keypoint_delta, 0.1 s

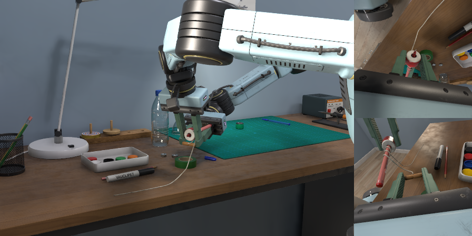R 40 298 1183, -46 36 -81, -87 0 49, 39. L 37 256 1091, 18 93 32, -87 1 48, 30. Camera 382, 0 20 98, 100 -1 0

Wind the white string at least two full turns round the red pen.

R546509476495500504506500497 L500500500506500497495501503
